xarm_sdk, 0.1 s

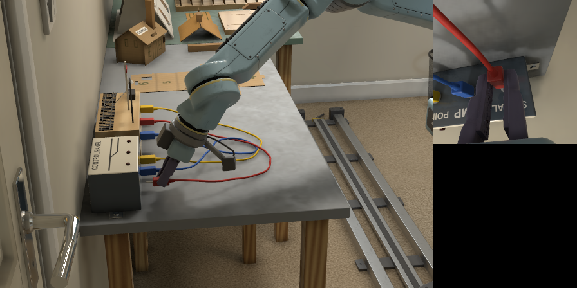R 791 211 50, 49 0 -87, 0 100 0, 13. Camera 788 1382 651, -7 -91 -42, -100 9 -2
arm.set_servo_cartesian([791.1, 210.9, 50.4, 179.8, 29.0, -179.9])
arm.set_gripper_position(148)

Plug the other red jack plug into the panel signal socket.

arm.set_servo_cartesian([797.4, 211.9, 49.4, 179.8, 29.0, -179.8])
arm.set_gripper_position(0)
